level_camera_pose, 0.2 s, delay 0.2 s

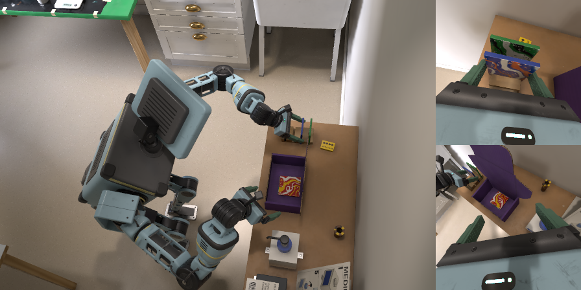R -12 1341 503, 57 71 42, 60 -1 -80, 110. L 156 1564 902, 80 58 -12, -17 2 -99, 87. Base. Camera 1615, -11 87 48, 99 13 0
R497835376557571542560499420110 L539891475580558488483502401087 B500500500

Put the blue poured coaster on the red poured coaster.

L539889475580558488483502401076
